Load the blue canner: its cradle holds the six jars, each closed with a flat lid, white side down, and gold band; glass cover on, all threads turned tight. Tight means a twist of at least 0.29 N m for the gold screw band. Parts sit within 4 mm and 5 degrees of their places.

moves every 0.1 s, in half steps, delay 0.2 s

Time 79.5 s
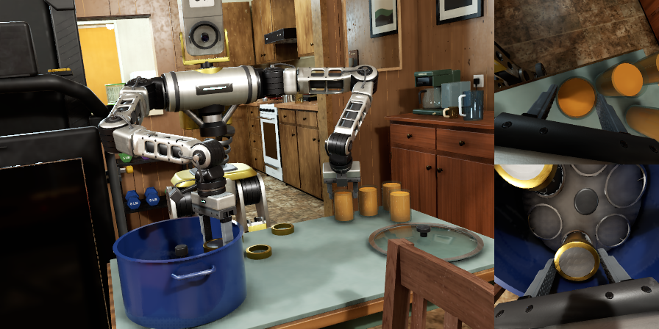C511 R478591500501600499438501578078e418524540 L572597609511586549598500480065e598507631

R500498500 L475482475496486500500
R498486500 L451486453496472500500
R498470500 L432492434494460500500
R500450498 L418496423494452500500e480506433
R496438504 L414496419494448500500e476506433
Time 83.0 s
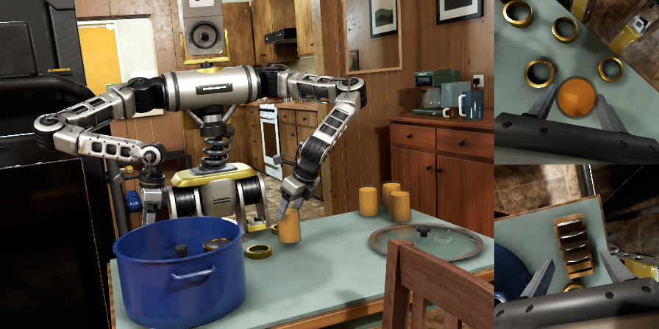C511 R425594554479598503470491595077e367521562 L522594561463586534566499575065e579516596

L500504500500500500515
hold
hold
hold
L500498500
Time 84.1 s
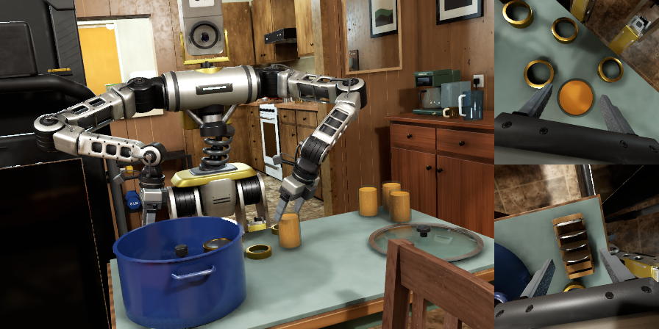C511 R425594554479598503470491595077e367521562 L522593562463587534567499575080e580515597

L430514554483516465500e457474453
L417526548477514469510e436486440
L405540539473512475500
R500498500 L395544529472508483500
L395548523472504489500
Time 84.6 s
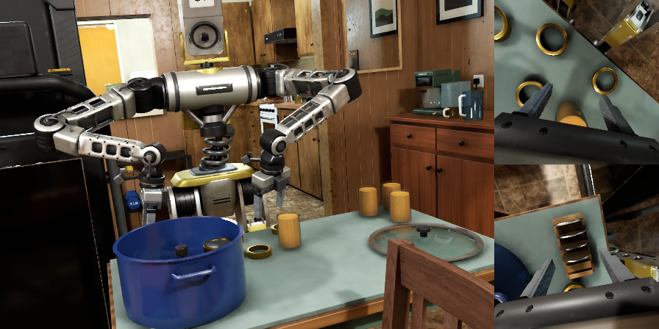C511 R425595554479598503470491595077e367521562 L507594574490596525574491567088e571508587

L407546515474502495500
L432536508482500497500
L458522503490498500500
L482510501
L496502500498500502500
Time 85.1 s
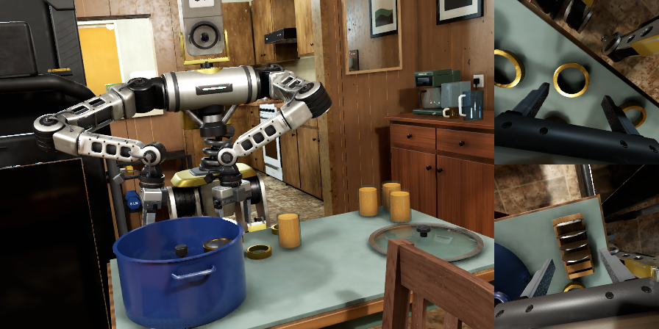C511 R425594554479598503470491595077e367521562 L483605579500600503576498565090e546516575

L500500500
hold
R500502500 L500502500
R500516500 L500510500
R502532500 L502520500
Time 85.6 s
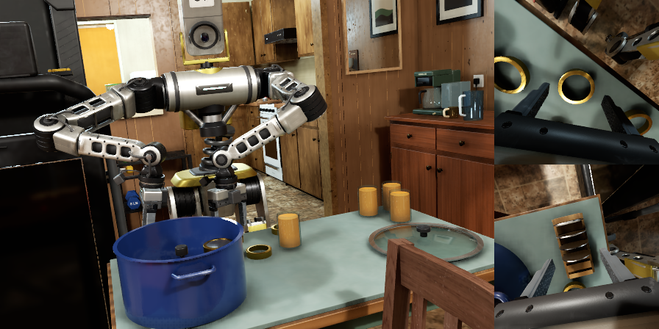C511 R425594554479598503470491595077e367521562 L481606579500600500576500565090e544518575

R502550500e512516494 L502532500500500498500
R500558502e514518494 L500538498
R500550500 L500532500
R500534500 L500520500
L500510500
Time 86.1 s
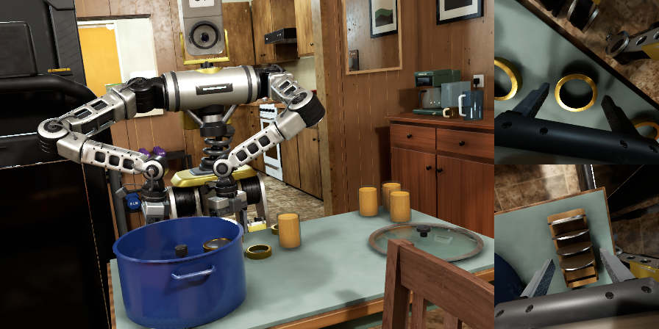C511 R425605554479598503470491595077e369524561 L481614579500600500576499565090e543522576

R500504500498500498482 L500504500500502500465
hold
R500500500500500500500
hold
hold
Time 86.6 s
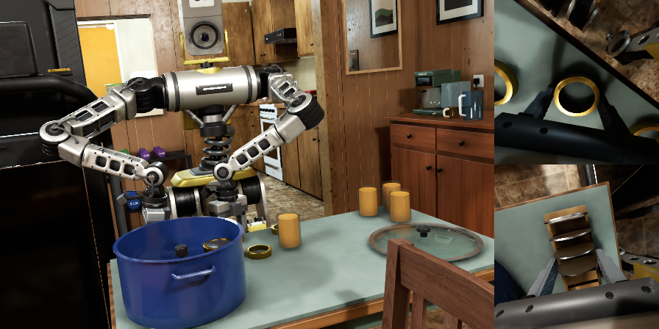C511 R425608554480598502470492595063e370526561 L481616579500600500576499565071e542523576

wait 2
R500498500 L500496500
R500492500 L500494500
R500480500 L500488500
R502470500 L502484500
R508462500500496498500 L514480500
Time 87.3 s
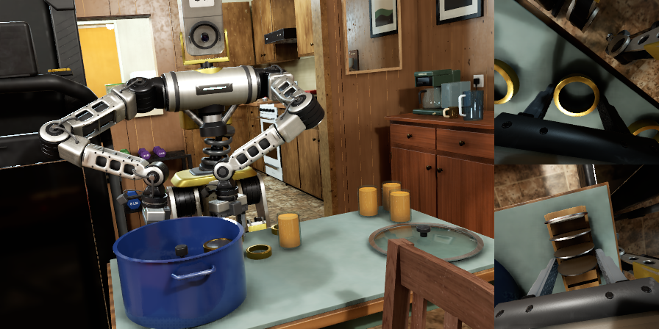C511 R425608554480598502469492595063e370526561 L481615579500600500576499565071e542523576

R516460502498490494500 L532478503
R538462501492476486500 L562472506
R562468502487460476500 L588470509
R592470503481442463500 L608470509
R614470503471428457500 L616474511
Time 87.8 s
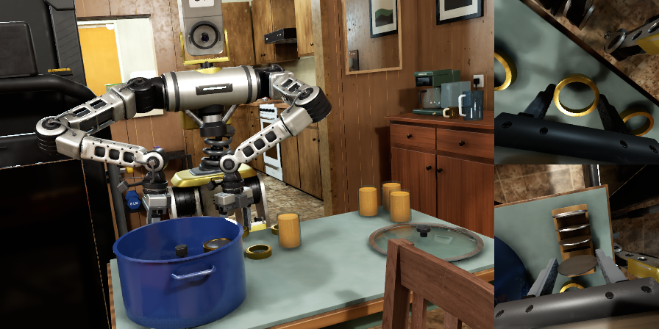C511 R429598555485599498461496592063e368522561 L488609580500600500576500565071e550518577

R626470504459420457500 L618480512e614482577
R628472506451418459500 L618486512e617502602
R630474506441420462500 L622492512e605506615
R630476506433426466500 L622498512e586502619
R628480508427432472500 L622506512e569496614
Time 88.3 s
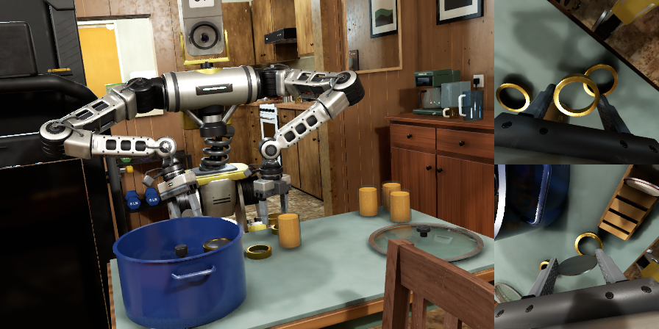C511 R458590555529592473420539545063e372526559 L518603582500600500576500565071e579511594

R626482508419438476500 L620510510e551496608
R624486508413446477500 L610514509e537496595
R622488510409454477500 L596516509e524496575
R620492510405464479500e594568509 L570514506
R616496511403472481500e604560511 L542510503
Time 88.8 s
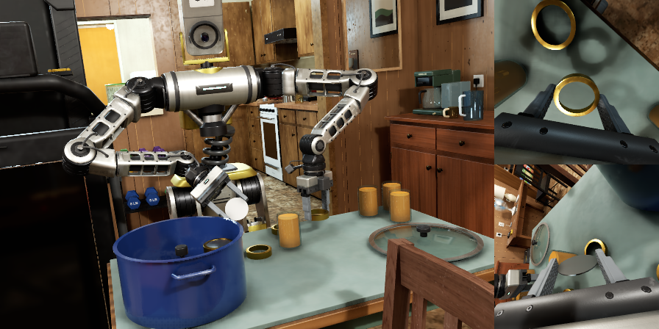C511 R492585557571552453430558458063e387540557 L549604585500600500576500565071e596510623

R602500511412484485500 L520504501
R582502510428492488500
R556502508448496490500 L500500500
R534502505468498495500
R514502502486500498500
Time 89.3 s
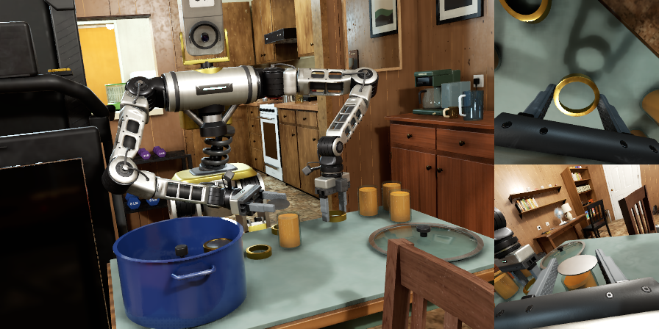C511 R520584559587499450450512414063e412555560 L560606586500600500576499565071e598509630

R504500500
hold
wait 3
R498502498
hold
R500502498
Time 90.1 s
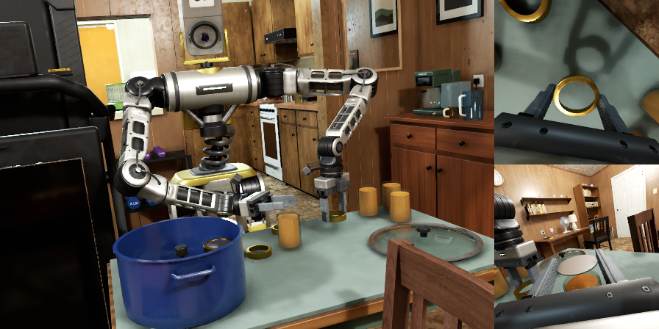C511 R525584560587489451451500413063e417557562 L560607586500600500576499565071e598509630

hold
hold
R500514502
R500528504 L500500500500498500500
R500528504498500500500 L496496498498490502500
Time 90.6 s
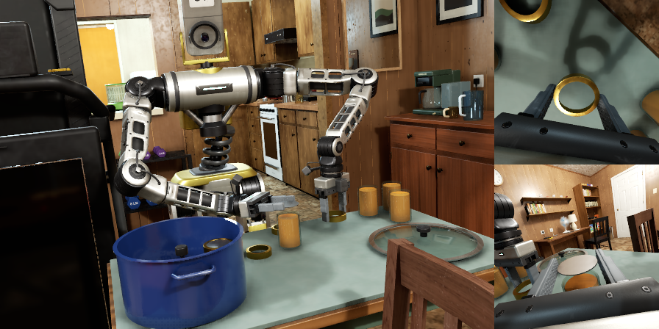C511 R524584560587489451451500413063e417557562 L560607586500600500576499565071e598509630

R500520502 L494492496498478502500
R500512502500500500500 L488484492500460502500
R500504500500500500510 L482478487500440504500
R500500500500500500504 L474472483500418504500
R500500500500500500511 L473468481502404506500
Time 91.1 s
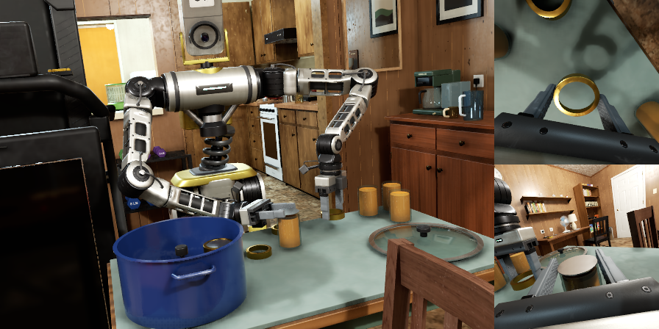C511 R524590560587489451451500413063e419559564 L558604585499600499560501580071e598510631

L469466479504396508500e498498490
L469466477504394508500e496498486
L469468477504394506500e496498484
R500502500 L469472479506392506500e496502484
R500510500504500506500 L469474477508392508500e495500480
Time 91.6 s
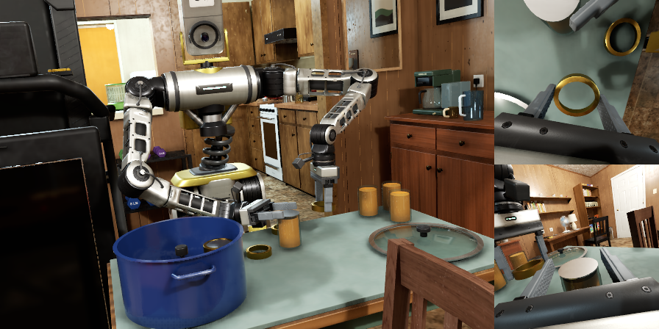C511 R524590560587489451451500413078e419559564 L550595579494600498474500597071e597510629

R500520498508500514500 L469476477508392508500
R500536498513500524500e496492492 L471478477510392508500
R500550500517500531500e498494490 L469480479510394510500
R500544500515500526500 L469482479512394510500
R500530498511500518500 L469484479514394508500
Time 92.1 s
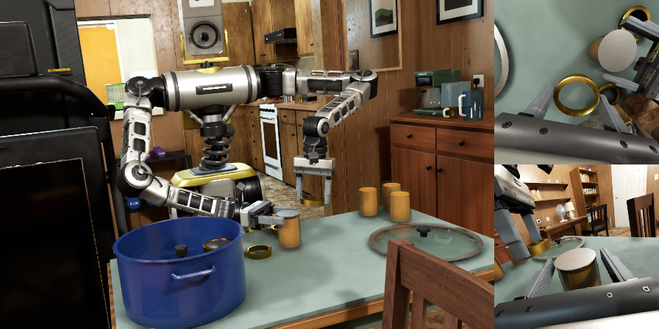C511 R524596560587504451451500413078e418558564 L542589573488599497406490531071e596510624

R500514500506500510500 L469486479516392508500
R500504500502500504481 L469488477516392510500e491502476
L469490477516394510500
L469492477518394511500
L469494479520396511500
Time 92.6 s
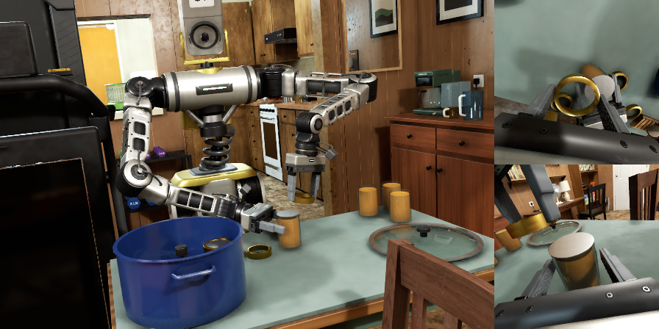C511 R524601560586517452451500413065e418558563 L534585568483598496423484438071e594512619

L471496479520400513500
L475498481518412511500
L478500485514428508500
L486500490510450504500e494498488
L490500494506470504500e496498492
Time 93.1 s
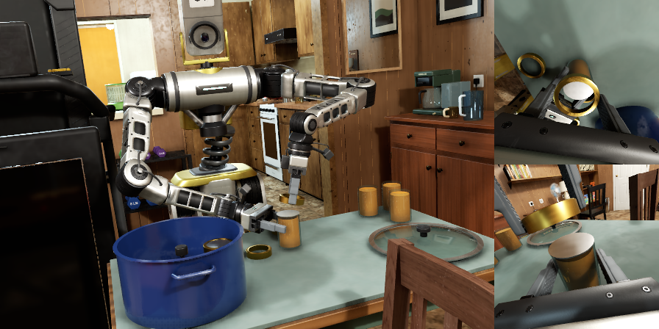C511 R524601560586517452451500413065e418558562 L526584562477597495500495400071e591516613

L496500498504486502500
hold
L500500500500498500500
hold
hold
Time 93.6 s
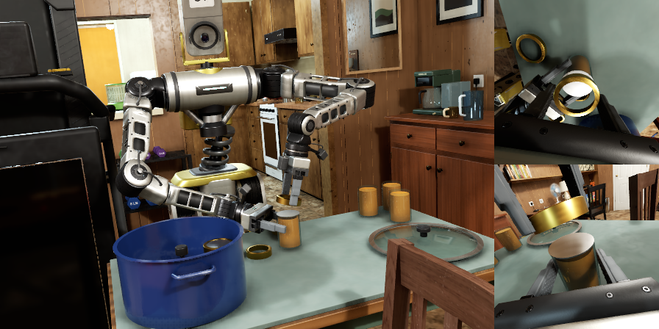C511 R524601560586517452451500413065e418558562 L524584561476597494520499402071e590516612

L502508500500502498500
L504514500
L502518500
L502518500
L500518500
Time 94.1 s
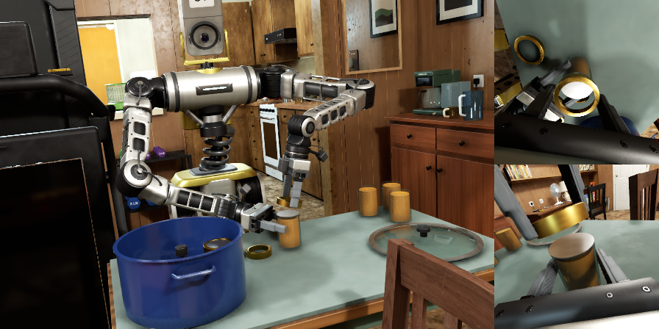C511 R524601560586517452451500413065e418558562 L525586561477597494520499402071e590517612

L500516498
L500514498
L498512500
L494508500502500498500
L490504498502500494500
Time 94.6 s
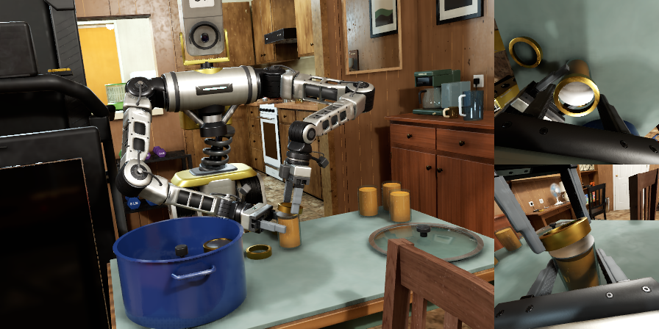C511 R524601560586517452451500413065e418558562 L525590561477597494520499402071e589519611

L492504498504500484500
L494504500505500474500
L498506500505500472500
L500506498505500476500
L502508500504500484500
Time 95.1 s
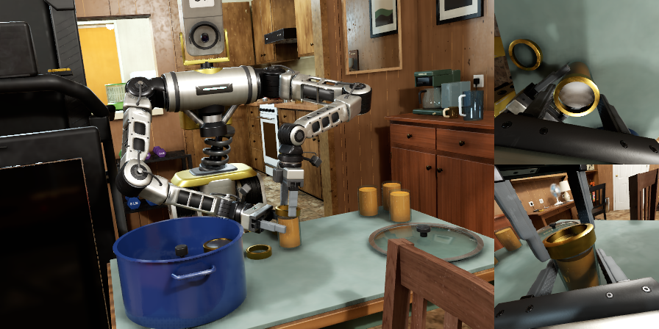C511 R524601560586517452451500413065e418558562 L523592561490599497520500402071e585520605

L502506500502500490500
L502504500
hold
hold
L502502500500550500500
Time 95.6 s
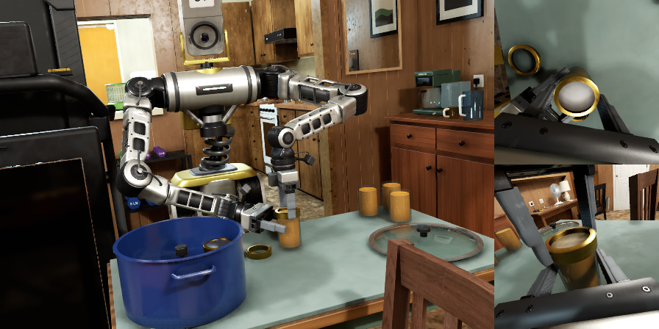C511 R525601560586517452451500413065e418558562 L523593561501600500520500402071e581520599

L502502500500600500500e500480494
L502502500500620500500
L502502500500622500500
R500500500 L502502500500622500500
L502502500500622500500e498480492
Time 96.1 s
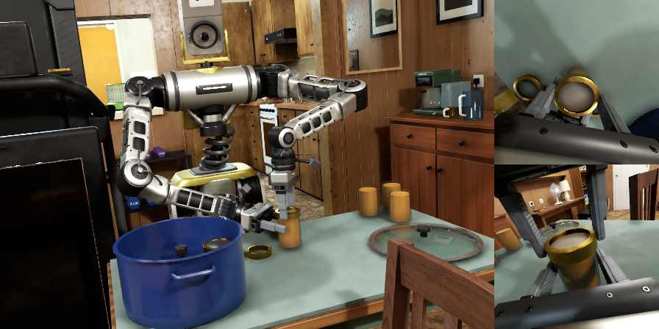C511 R525601560586518452451500413065e418557563 L523593561500600499454499411071e581517598

L502502500500624500500
L502502500500624500500
L502502500500622498500e496478490
L502502500500622498500
L502502500500624498500
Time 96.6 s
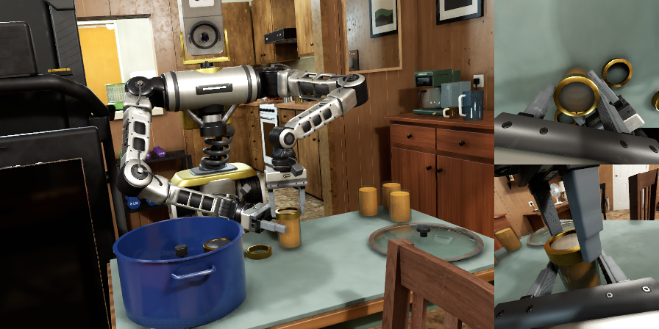C511 R525601560586518452451500413065e418558563 L523593561499600500400499502071e581513597

L502502500500624500500
L502502500500624500500
L502502500500622500500e492482490
L502502500500622498500
L502502500500622498500
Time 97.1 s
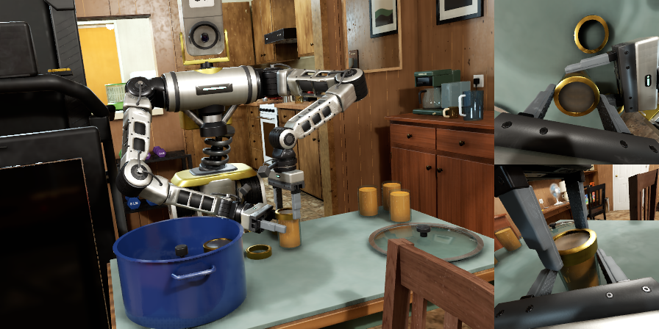C511 R525601560586517452451500413065e418558563 L523594561499600500458499591071e580509595

L502502500500622500500
L502502500500622500500e496482494
L502502500500622500500
L502502500500622500500
L502502500500622500500
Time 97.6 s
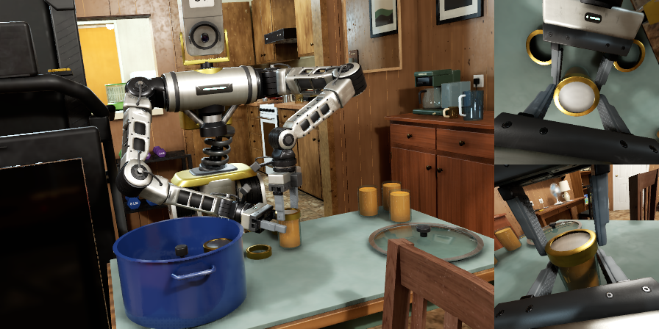C511 R525601560586517452451500413065e418558562 L523594561500600501563500578071e578505593

L502502500500622500500e492486492
L502502500500622500500
L502502500500620500500
L500504500500620500500
L500502500500614498500e490488492
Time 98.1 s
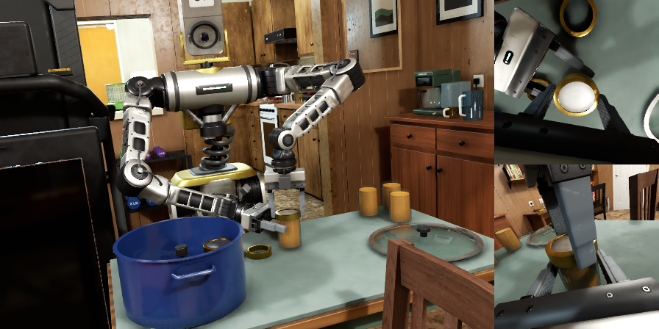C511 R525601560586518452451500413065e418558563 L523594561500600500597500478071e576501591

L502502500500574498500
L502502500500528500510
L502502500500504500508
hold
hold
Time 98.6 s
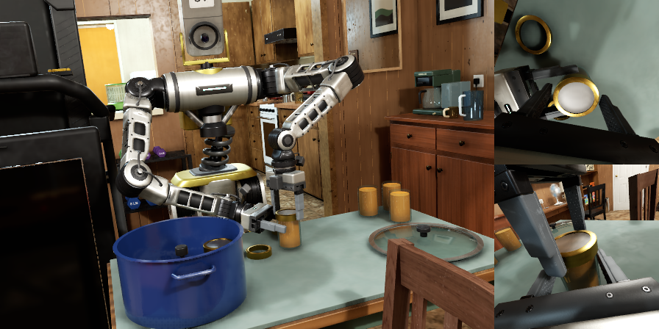C511 R525601560586517452451500413065e418558562 L523595561500600500563499423081e575499590

L498500500500492500500
L500500500500450500500
L500500500500406500500
L500500500500382500500e506508504
L500500500500378500500
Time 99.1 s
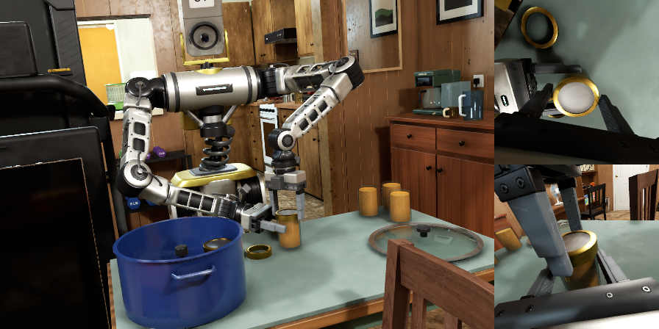C511 R525601560586517452451500413065e418558562 L523595561501600500580499440079e575500590

L500500500500378500500
L500500500500378500500
L500500500500378500500e504508504
L500500500500378500500
L500500500500378500500
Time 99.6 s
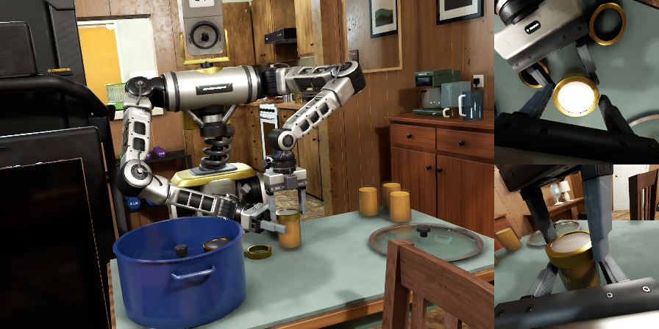C511 R525601560586517452451500413065e418558563 L523595561500600500589500545079e577504592

L502500500500378500500
L500500500500378500500e508512508
L500500500500386500500
L500500500500428500500
L500500500500472500476
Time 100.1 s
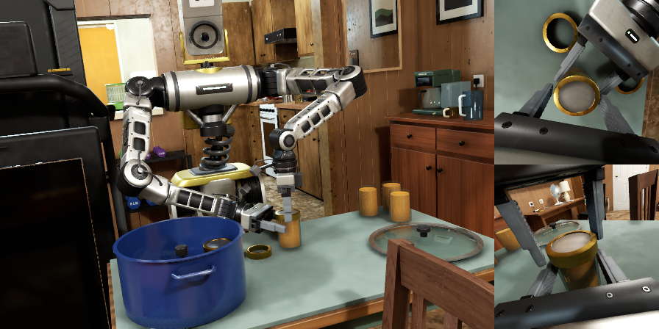C511 R525601560586517452451500413065e418558563 L523595561500600501499499600079e579507594

hold
hold
hold
L500500500500510500500
L500500500500550500500
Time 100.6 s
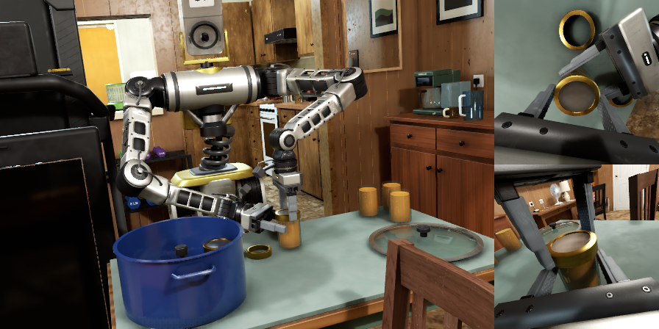C511 R525601560586517452451500413065e418558563 L523595561500600501477499597071e579508594

L500502500500594500500
L500502500500618500500e492480490
L500502500500622500500
L500502500500622500500
L500502500500622500500
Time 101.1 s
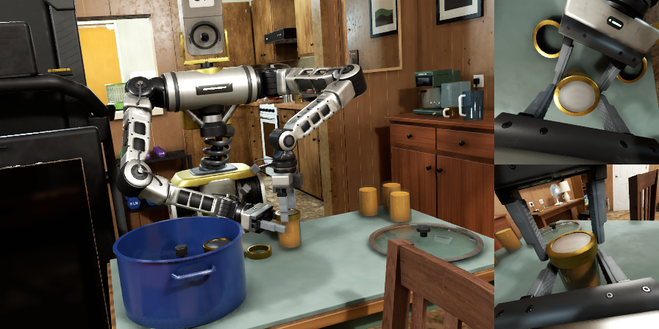C511 R525601560586517452451500413065e418558563 L523595561500600500544500590071e578506593

L500502502500622500500
L500502502500622500500e492484492
L500502502500622500500
L502502502500620500500
L502502502500608500500
